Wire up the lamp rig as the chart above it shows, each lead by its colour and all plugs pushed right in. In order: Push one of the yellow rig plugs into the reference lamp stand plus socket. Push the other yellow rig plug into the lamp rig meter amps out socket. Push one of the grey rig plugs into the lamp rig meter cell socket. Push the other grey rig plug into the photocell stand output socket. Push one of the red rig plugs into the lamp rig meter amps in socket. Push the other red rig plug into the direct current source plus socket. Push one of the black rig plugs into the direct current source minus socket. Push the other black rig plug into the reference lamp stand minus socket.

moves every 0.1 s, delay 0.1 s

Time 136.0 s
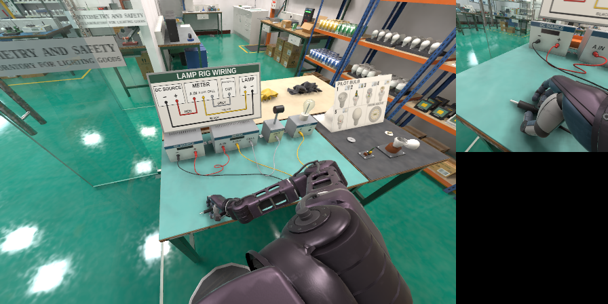C547 R479661314448584482466500594012t514522591i514557591m505536563r492534555l482532551e569594311

hold
R500501499t500504500i500496500
hold
Ri500496500
Rt500503500i501495500
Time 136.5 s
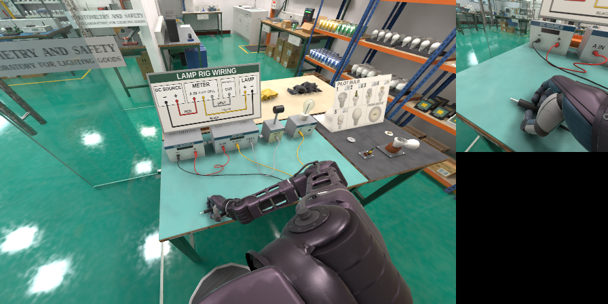C547 R479661314448584482466500594008t515524591i515554591m505536563r492534555l482532551e569594311

hold
Rt500498500i501495500
Ri500495500
R499500500i500495500
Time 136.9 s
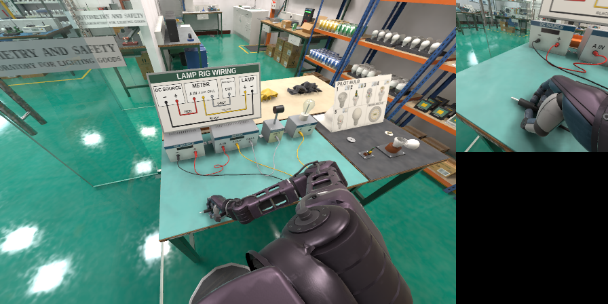C547 R479661314448584482466500594005t515525590i516549592m505536563r492534555l482532551e569594311

R499497499t499503499i500497498
R500491499t500512495i502490494m500500498r500500498l501500498
R499480499t502520489i504485488m500500497
R499470500t502514493i503489492r500500498
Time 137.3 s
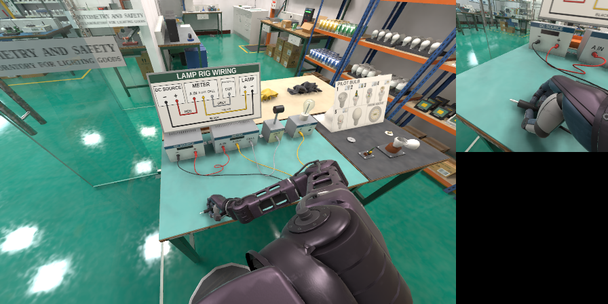C547 R480659314448584482466500594003t514526590i516546591m505536562r492534554l482532550e569594311

R498463500t502510496i502491495m500500497r500500498l501500498
R498464500r500500498
R498476499m500500497r500500498l501500498
Rt502512495i503489494r500500498l500500498
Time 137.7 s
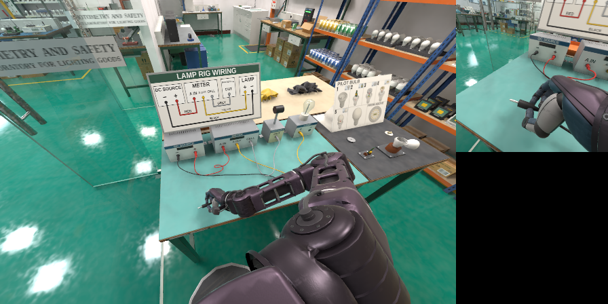C547 R479645314448584482467500594002t514527590i516547591m505537558r492534552l483532547e572588313

Rt502510496i502491495m500500497r500500498l500500498
Rr500500498l500500498
Rm500500498r500500498l500500498
Rm500500498r500501498l500501498 B499498500
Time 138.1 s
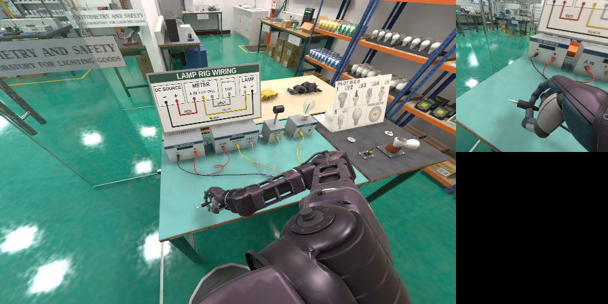C547 R479644314448584482466500594002t515527590i517547591m505537555r492534550l483533545e572587313

B497493500
B494485500
Ri500490494m500501499r500501499l500501499 B492476500
B489467499
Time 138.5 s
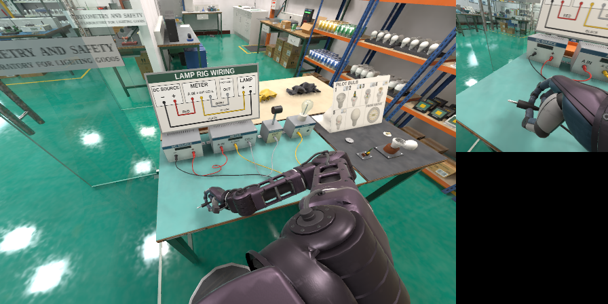C547 R480644314448584482466500594002t515527590i518547591m505537553r492535548l482534544e572587313

B486461499
B483455499
B481450500
B480445500
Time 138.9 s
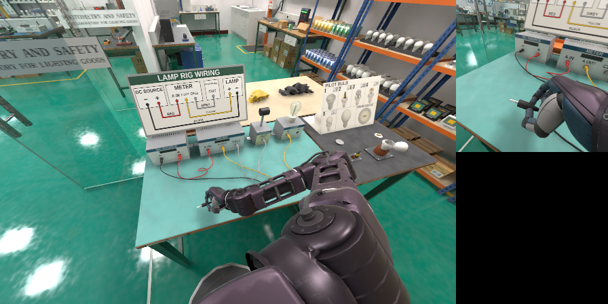C547 R479644314448584482466500594003t515527590i516547591m505538553r492536547l482534543e570587313

B479441499
B478440499
B477439499
B478439499
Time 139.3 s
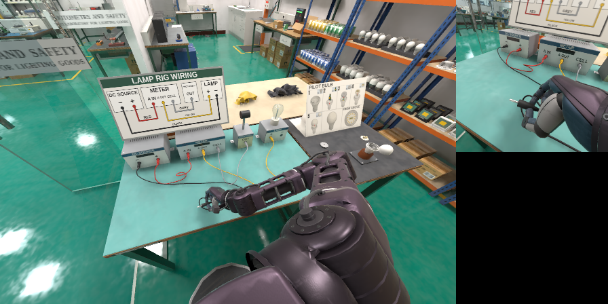C547 R479644314448584482466500594003t515527590i516547591m505538553r492536547l482534543e569587312

B479441499
Ri502491495l500501500 B480444499
B481447499
B482452499
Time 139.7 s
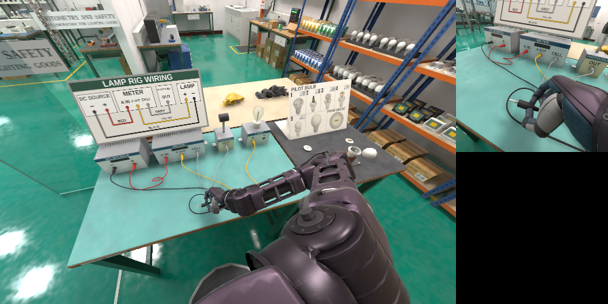C547 R479644314448584482466500594003t515527590i517547591m505538553r492536547l482535543e569587312

B484458500
B487466500
B490472500
B493480499
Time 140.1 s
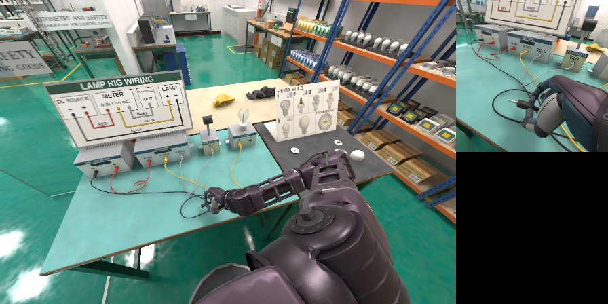C547 R478644314448584482466500594003t515527590i517547591m505538553r492536547l482535543e569587313

B496489500
hold
hold
hold
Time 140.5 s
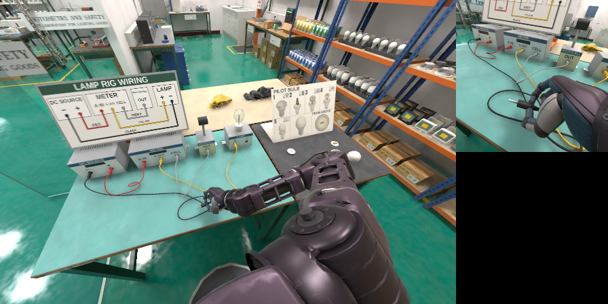C547 R479644314448584482466500594003t515527590i517547591m505538553r492536547l482535543e571587313

Rt503510495
hold
hold
hold
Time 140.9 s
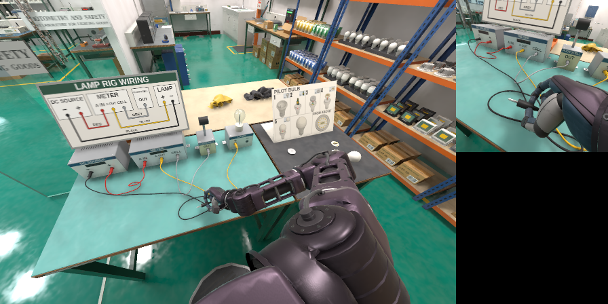C547 R479644314448584482466500594003t516527590i517547592m505538553r492536547l482535543e572587313

R504497506499504499500
R509494514498509499500
R514491522498514498500
R517490526497517498500
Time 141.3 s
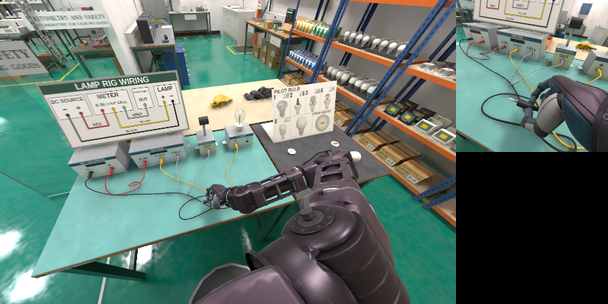C547 R481643317448584484474502596003t516527590i517547592m505538553r492536547l482535543e573585313

R519490528497519498500
R520492529497520498500
R520494529497520498500
R519495530496519499500
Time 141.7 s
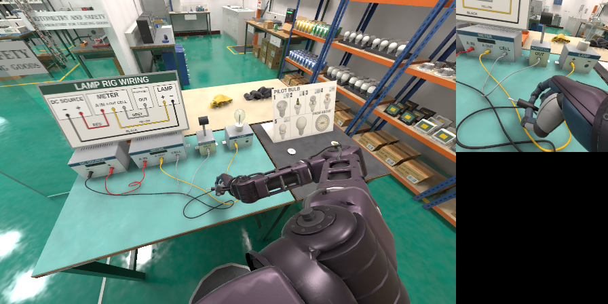C547 R489639329447585494499506600003t516527590i517547592m505538553r492536547l482535543e576581313

R519496529496519499500
R519497529496519499500
R519499529496519499500
R519500530496519500500
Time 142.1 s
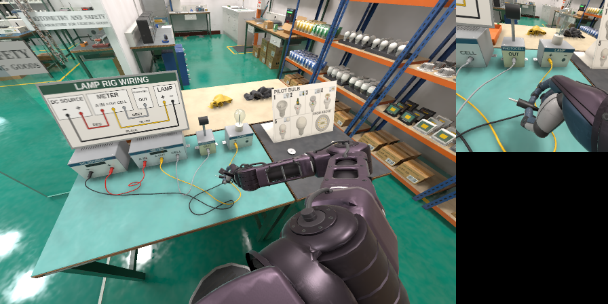C547 R497638341448585503525512596003t516527590i517547592m505538553r492536547l482535543e578577313

R519501529497519500500e499494503
R519501529497519500500
R519501530496519500500
R519501530496519501500
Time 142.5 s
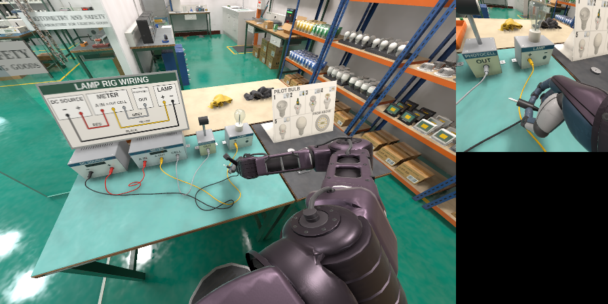C547 R505639353449585512549517586003t516527590i517547592m505538553r492536547l482535543e578575314

R519502529496519501500
R519503529497520501500
R519504529497519501500
R519504529497519502500
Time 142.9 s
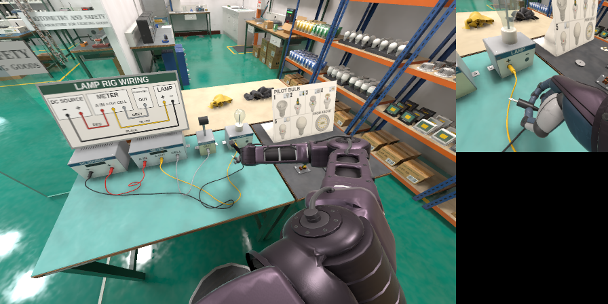C547 R513640365452585520569522569003t516527590i517547592m505538553r492536547l482535543e576575315

R519506529497519502500t502510496i500490494
R519507529497519502500
R519509529497519502500t502511495i500489493
R519510529497519502500t502513493i501487491e486506507
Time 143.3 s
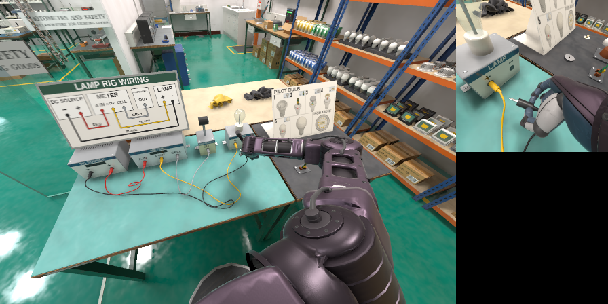C547 R521643377455585528583528548003t517527590i517547592m505538553r492536547l482535543e573577317

R519512529498520503500t503516492i502485489
R519512529498519503500t503518491i503483488
R516511524499516502500t502519489i504483487
R512509517499511501500t502521488i505481485
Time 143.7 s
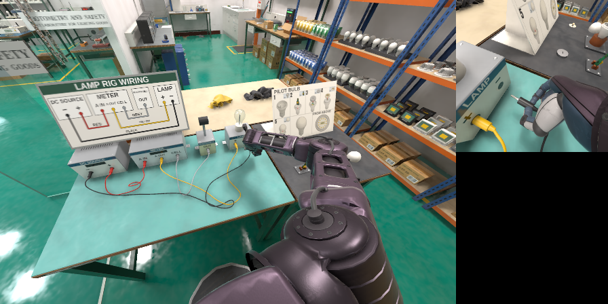C547 R529648389460584536591533524002t518528590i515547592m505538553r492536547l482535543e567581319

R506505508500506501500
R502501503t501518489i504482486
Rt500514493i503486490m500501499r499501499l500500499
Rt499509496i502490494
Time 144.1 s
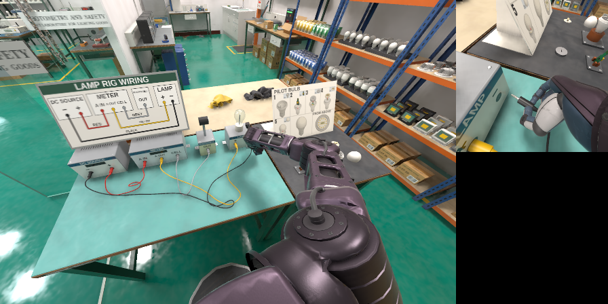C547 R531650393462584538592534517001t518528590i516547592m505538553r492536547l482535543e564583321

Rt499508496
hold
Rl500500501
hold
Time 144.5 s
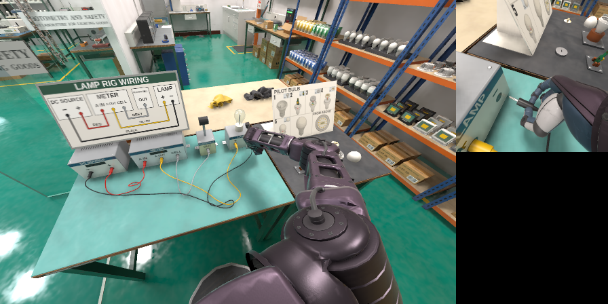C547 R531650393462584539593534517003t517527590i517547592m505539552r491536546l481535542e564583321

R500498499
hold
hold
hold
R497503504499496499500
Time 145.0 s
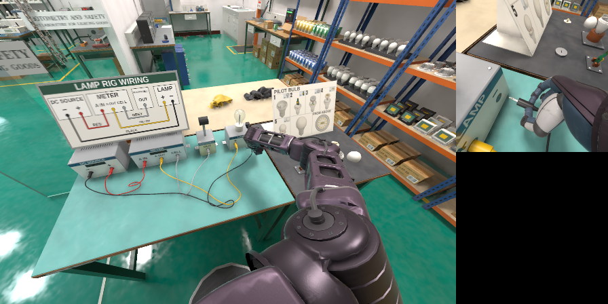C547 R531649393462584539593534517003t517527590i517547592m505539552r491537546l481535543e564583321

R495505509498493499500
R495504510498494499500
R496501508
R497500508
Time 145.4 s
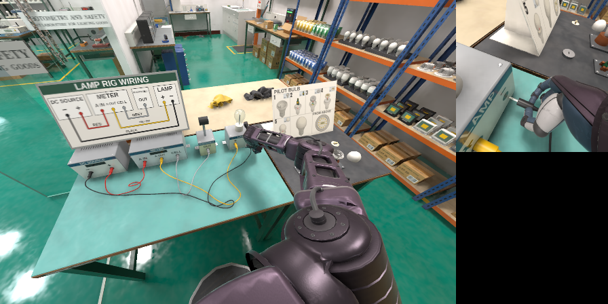C547 R530651396461585534592533523003t517527590i517547592m505539552r491537546l481535543e561584322

R497499508
R498499505
hold
R499499500t502510496i501488492m500499501
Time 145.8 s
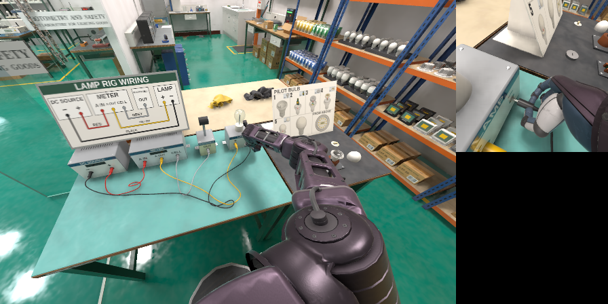C547 R529651399461585534592533523003t516527590i517547592m505539552r491537546l481535543e557584323

Rt502513494i502486490
Rt502515493i502485489
Rt503517491i504484488
R500500501501500500500t503520488i505482485
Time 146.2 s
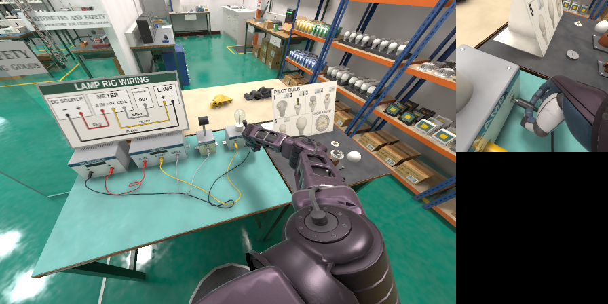C547 R529651399461585534592533523002t516527590i516546591m505538553r491537546l481535543e557584323

R499500503504501501500t503521488i505481485
R497500504507503502500
R497500505509503503500
R496500506509503502500
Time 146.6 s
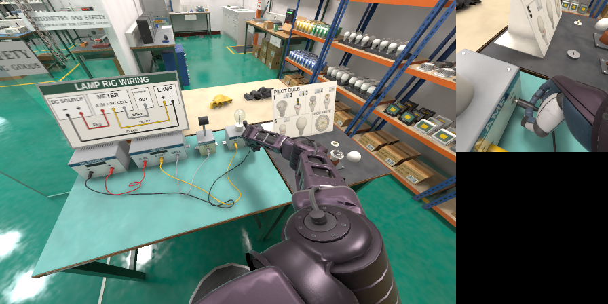C547 R529651400460582540591533523002t516527590i516547591m505538553r491537546l481535543e557585323

R497499506509503502500
R496499506508503502500
R495499508505502502500
R495499508
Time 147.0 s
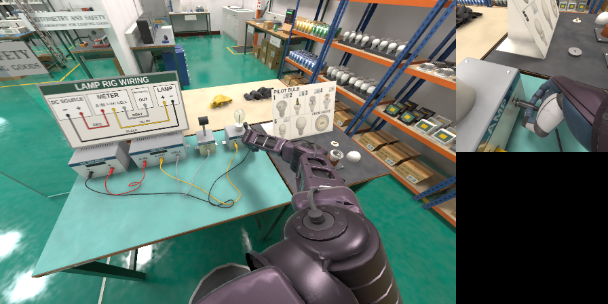C547 R528651402460577550592533523002t515528590i515547592m505538553r491537546l481535543e558587322

hold
R496499505
hold
hold
R498499501t503513493i503487491
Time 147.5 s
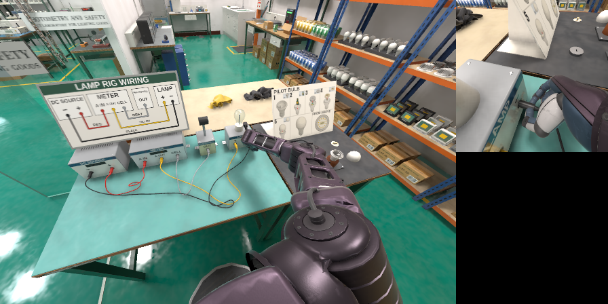C547 R528651403460576551591534522002t515528590i515547592m505538553r491537546l481535543e557587322

R500499499t500502499i500497499
Rt500498500i500501500
Rt500496500i500504500
R499499499t500493500i499510499m500500501r500499501l500500501
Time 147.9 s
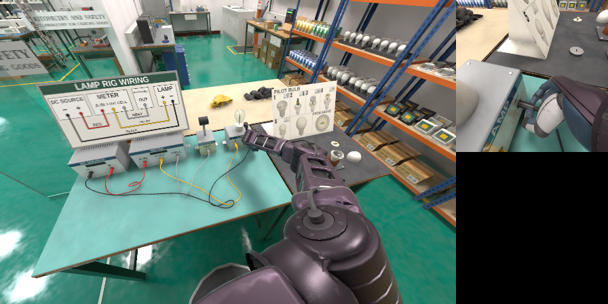C547 R528651403459576551591534523004t515526590i515548592m505538553r491537546l481535543e558587322

R500497497t500493500i499510499m500499505r501497503l500500502
R504491492t500498501i499506500m500500505r500499503l501499503
R508484486m500500505r500500505l501498505
R513478476t500502500i500499500m500500505r500500505l501499503e532479493
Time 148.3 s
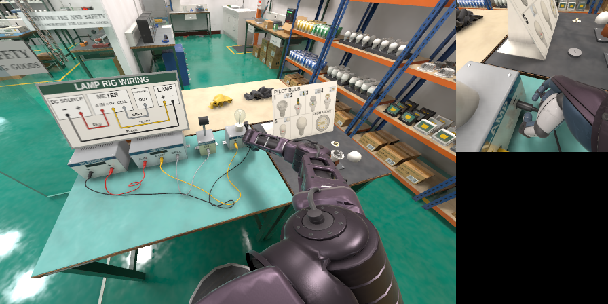C547 R529649401459576551591534523015t515520590i514558591m505537557r491535549l481535545e560586321

R515476469i500499500r500500503
R511483475t500501500r500500502l500500501
Rm500500501r500500502
Rm500500501r500499502l500500501
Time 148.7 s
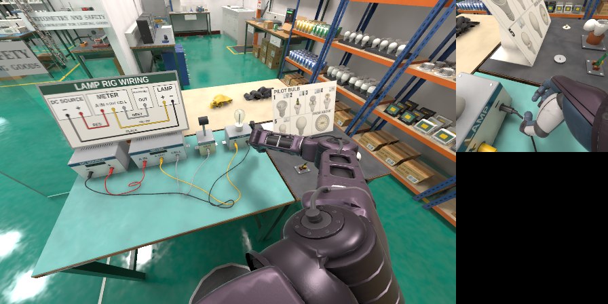C547 R534642392459576551591534523013t515521590i514557592m505537561r492535553l482534548e571578318

Rl500500501
hold
hold
R499489491500498500500t499494500i499506500
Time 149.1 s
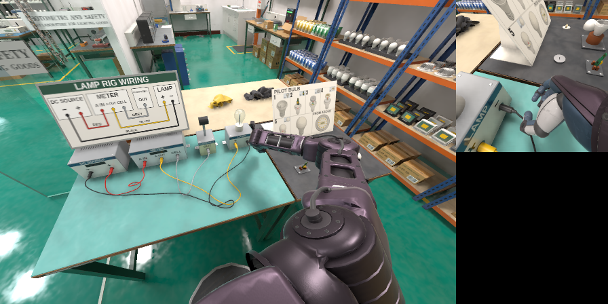C547 R534642392459576551591534523012t515522591i514557592m505537562r492534555l481534549e572578317

R498479483500495500500t498486503i498517505
R495469472500491500500t498482510i498523513
R491466464500488500500t499479512i499524511
R486466459500486500500t501479509i501514506
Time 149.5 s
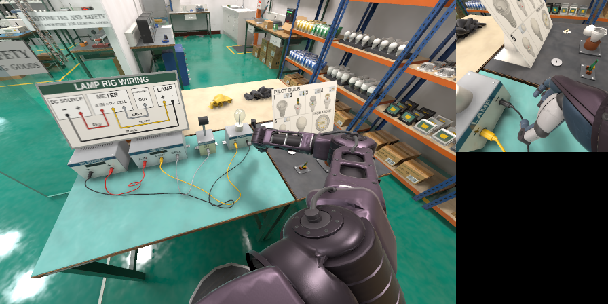C547 R532633385455576548589534530037t513507598i512578602m505537562r492534555l481534549e577573315

R483469459500485500500t501487503i501507500
R483475466500487500500t500494500
R486482474500489500500t499498500
R492491485i500501500
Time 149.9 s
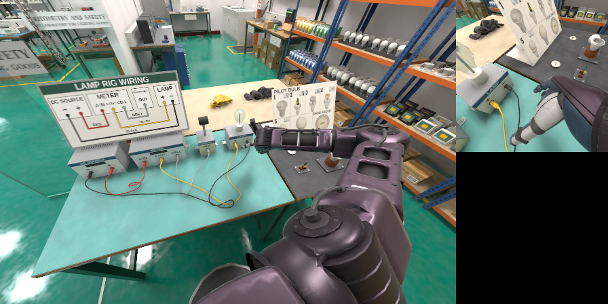C547 R526622370448576539583533546059t514491603i513588604m505537562r492534555l481534549e585563311

hold
hold
hold
hold
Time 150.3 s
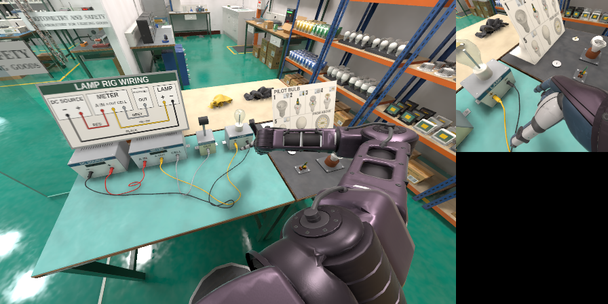C547 R525621368446576537581533549060t513490603i513589604m505537562r492534555l481534549e586562310

hold
hold
hold
hold
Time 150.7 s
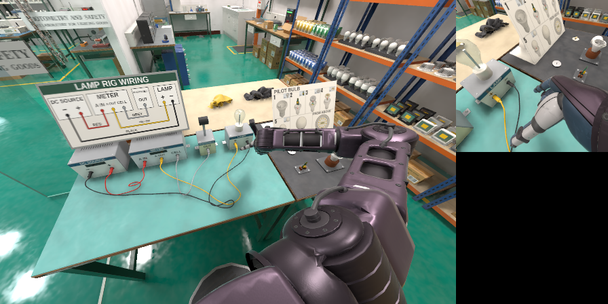C547 R525621368446576537581533549060t513490603i513589604m505537562r492534555l481534549e586562310

hold
hold
hold
hold
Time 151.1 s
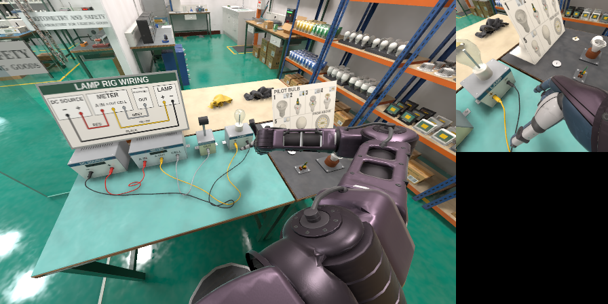C547 R525621368446576537581533549060t513490603i513589604m505537562r492534555l481534549e586562310

done
